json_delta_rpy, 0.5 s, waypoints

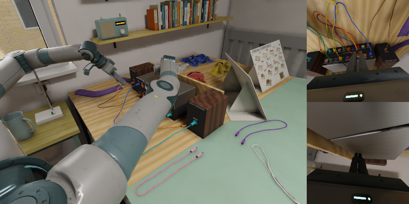R 966 123 175, 63 54 -56, -65 76 -1, 3. L 704 226 201, 54 -19 -82, 34 94 0, 10. Base. Camera 98 -420 595, 69 50 -53, 56 -83 -7

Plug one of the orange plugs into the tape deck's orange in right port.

{"right": {"position": {"x": 0.3, "y": -1.2, "z": -3.0}, "rotation": {"roll": -0.1, "pitch": 0.3, "yaw": 0.0}, "grip": 0.05}, "left": {"position": {"x": 93.8, "y": 5.2, "z": -66.8}, "rotation": {"roll": 0.0, "pitch": -0.4, "yaw": 0.5}, "grip": 0.00}}
